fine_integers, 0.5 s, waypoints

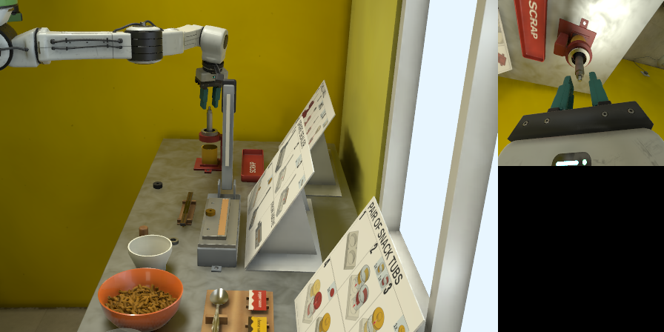R 995 21 221, 3 20 -98, -99 16 0, 32. Base. Camera -92 -1597 790, 57 73 -38, 79 -61 2
99499,2140,22120,-19322,22719,1949,3165,0,0,0

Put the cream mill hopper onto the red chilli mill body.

84988,-10366,22914,-15445,25953,1068,3165,0,1,0
